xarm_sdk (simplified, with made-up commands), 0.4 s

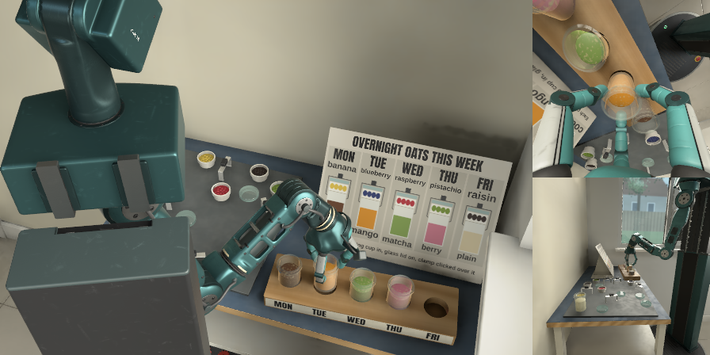R 244 -352 911, 0 -1 -100, -8 100 0, 46, tips 0 -31 152, 28 16 152, -27 15 152. Base. Camera -588 -162 2012, 71 -5 -70, -9 -100 -2
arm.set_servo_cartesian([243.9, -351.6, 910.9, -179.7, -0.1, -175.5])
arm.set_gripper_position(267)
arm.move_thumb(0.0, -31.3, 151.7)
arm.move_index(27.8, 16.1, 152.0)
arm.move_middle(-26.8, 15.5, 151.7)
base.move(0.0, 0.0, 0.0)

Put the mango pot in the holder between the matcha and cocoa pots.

arm.set_servo_cartesian([243.3, -351.3, 902.4, -179.7, -0.1, -175.5])
arm.set_gripper_position(181)
arm.move_thumb(0.0, -18.7, 147.4)
arm.move_index(11.0, 6.8, 145.4)
arm.move_middle(-9.8, 8.5, 145.6)
base.move(0.1, 0.0, 0.0)
